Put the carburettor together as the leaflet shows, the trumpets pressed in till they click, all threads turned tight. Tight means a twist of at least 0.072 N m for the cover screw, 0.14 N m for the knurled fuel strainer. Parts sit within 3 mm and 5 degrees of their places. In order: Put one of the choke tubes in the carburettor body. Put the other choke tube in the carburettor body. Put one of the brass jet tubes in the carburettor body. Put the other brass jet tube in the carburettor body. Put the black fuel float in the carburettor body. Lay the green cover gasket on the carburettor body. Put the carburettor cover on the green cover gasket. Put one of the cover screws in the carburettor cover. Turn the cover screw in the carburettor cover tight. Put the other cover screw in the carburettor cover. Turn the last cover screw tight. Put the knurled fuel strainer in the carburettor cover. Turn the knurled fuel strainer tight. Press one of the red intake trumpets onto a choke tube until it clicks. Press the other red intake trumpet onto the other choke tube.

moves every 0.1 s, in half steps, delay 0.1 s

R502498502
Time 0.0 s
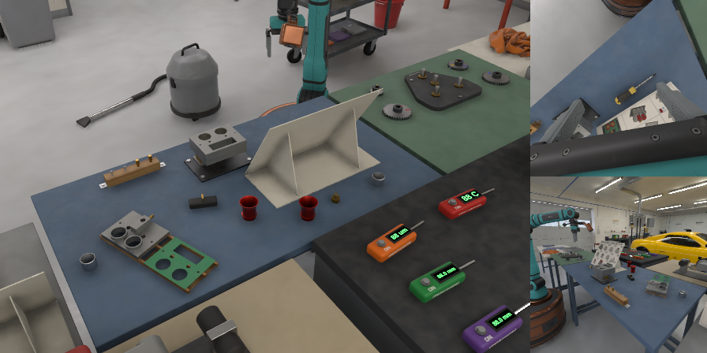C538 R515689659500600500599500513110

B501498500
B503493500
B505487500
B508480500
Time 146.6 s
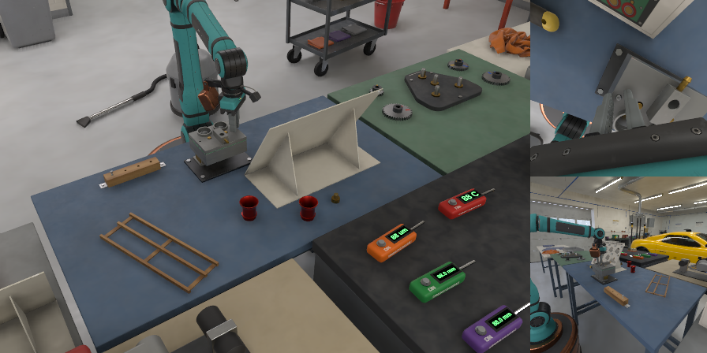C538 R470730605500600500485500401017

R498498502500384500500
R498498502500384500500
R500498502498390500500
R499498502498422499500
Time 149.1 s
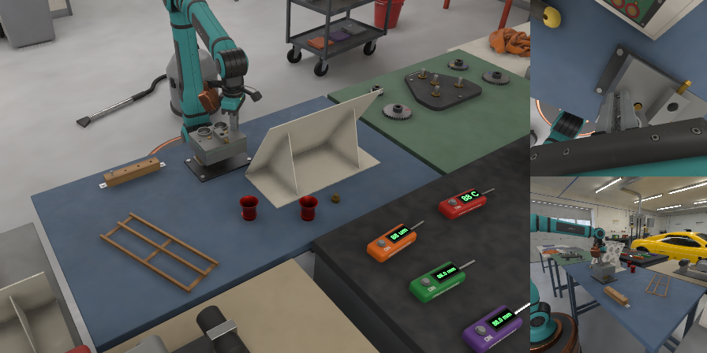C538 R470730605500600500473500404017

hold
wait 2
R487472499500492500500
R471448492500480500500
R432436479499458498500
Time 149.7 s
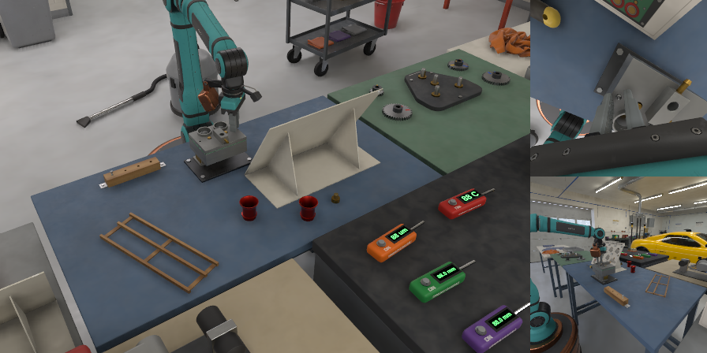C538 R469728605500600500475500403017

R396446468500434500503
R365466459500416500500
R350484455500404500500
R344498451500400500500
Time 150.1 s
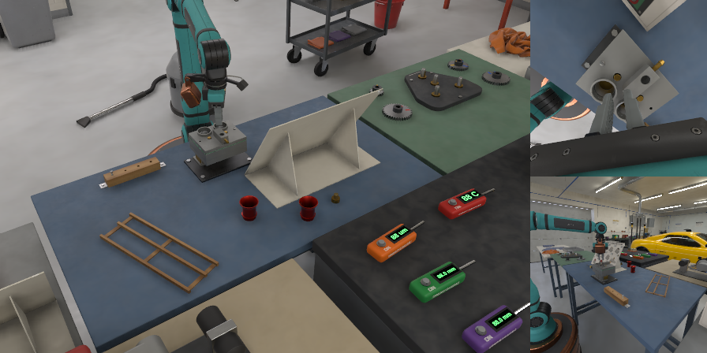C538 R452719599500600500513500401017

R342508452498398502505
R343518452497398501500
R344526452499398502500
R346530452499398502500
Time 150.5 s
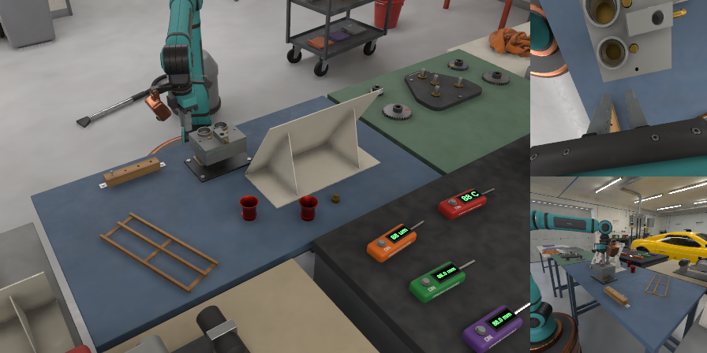C538 R426721591501600500566499425022

R346534452499398501500
R347540453498398501500
R347546453499398503503
R351554454499398503500
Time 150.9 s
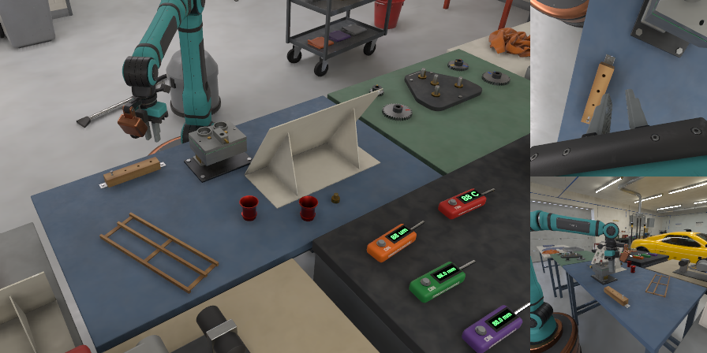C538 R401727582502600500597499475022

R358562457498402502500
R379568464498420502500
R407570471500442502500
R444550485500466502500
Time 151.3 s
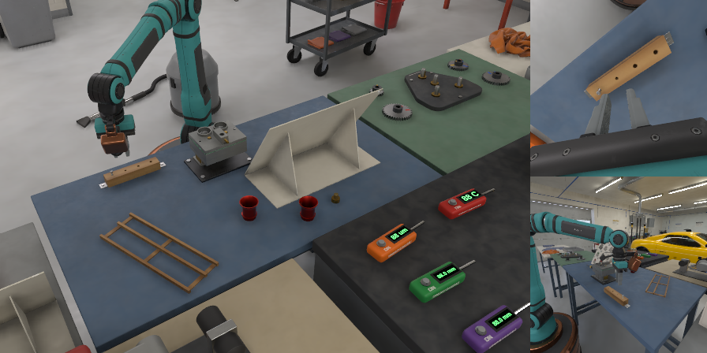C538 R378737575501600500596499527025

R475528494
hold
hold
hold
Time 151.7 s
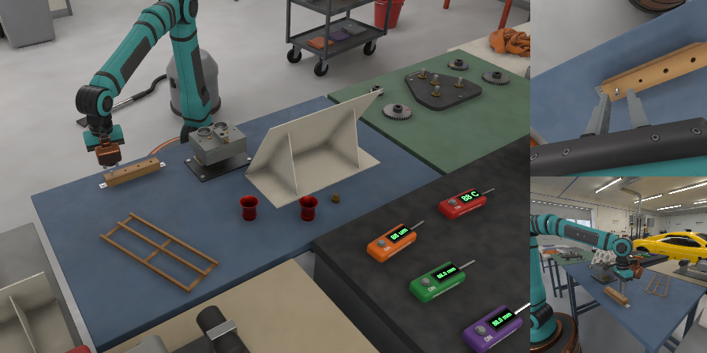C538 R373743574500600500593499537025

hold
hold
hold
R504496501
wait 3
R501508498
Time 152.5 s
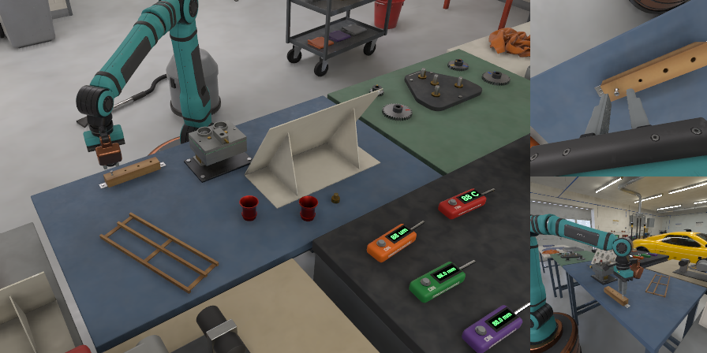C538 R373743573500600500593500537025

R498520495499500502500
R498526495
R499524497
R500514500
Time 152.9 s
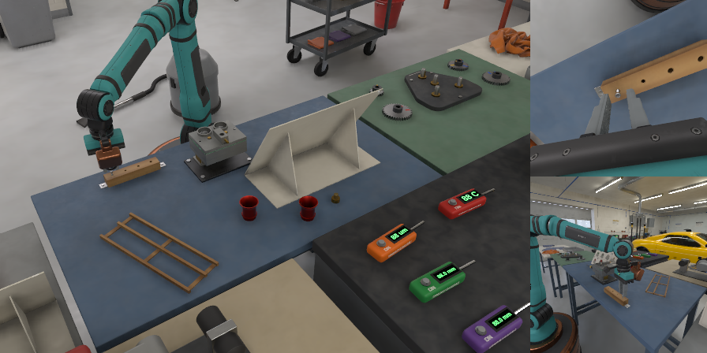C538 R373746572500600500593500537025

hold
R501500503
R501498503500500500475
hold
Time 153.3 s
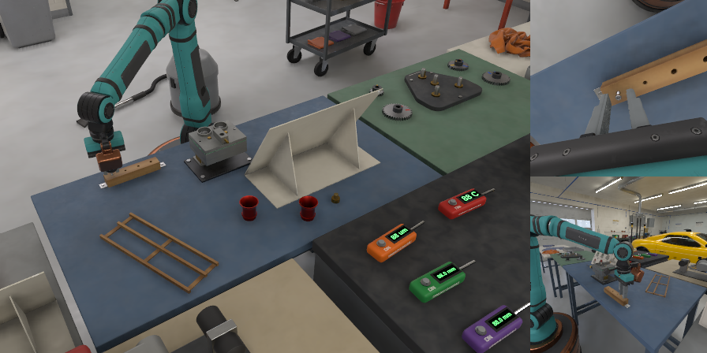C538 R373748572500600500593500537024

hold
hold
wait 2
R501478503
R506456502500496500500
